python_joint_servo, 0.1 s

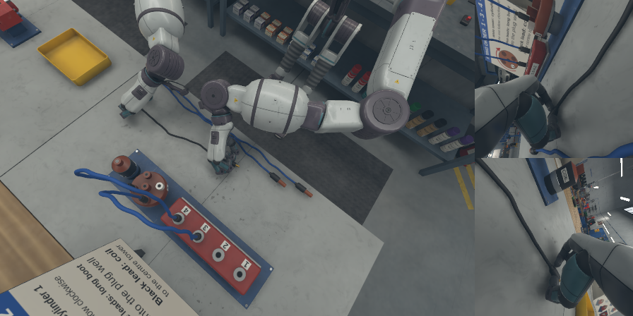R joints 100 43 -93 91 28 -77 45, 856 -318 5, 3 -59 -81, 100 5 0, 12, tips 24 35 134, 26 81 135, 9 54 92. L joints 96 22 -87 88 27 -109 63, 790 117 5, -15 58 -80, -96 -28 -2, 3, tips 24 -42 133, 27 -73 135, 9 -56 78. Torso joints 466. Base. Camera 994 231 719, -31 -16 -94, -64 77 8
right.servo_j([1.752, 0.754, -1.619, 1.584, 0.493, -1.352, 0.790])
right.gripper.move(0.012)
right.move_thumb(0.024, 0.035, 0.134)
right.move_index(0.026, 0.081, 0.135)
right.move_middle(0.009, 0.054, 0.092)
left.servo_j([1.669, 0.388, -1.520, 1.527, 0.475, -1.905, 1.107])
left.gripper.move(0.003)
left.move_thumb(0.024, -0.042, 0.133)
left.move_index(0.027, -0.073, 0.135)
left.move_middle(0.009, -0.056, 0.078)
torso.move(0.466)
base.move(0.000, 0.000, 0.000)

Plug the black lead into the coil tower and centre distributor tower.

right.servo_j([1.751, 0.751, -1.621, 1.578, 0.496, -1.350, 0.784])
right.gripper.move(0.006)
right.move_thumb(0.024, 0.039, 0.133)
right.move_index(0.026, 0.077, 0.136)
right.move_middle(0.009, 0.055, 0.092)
left.servo_j([1.668, 0.386, -1.522, 1.523, 0.477, -1.903, 1.104])
left.gripper.move(0.000)
left.move_thumb(0.025, -0.053, 0.128)
left.move_index(0.029, -0.062, 0.130)
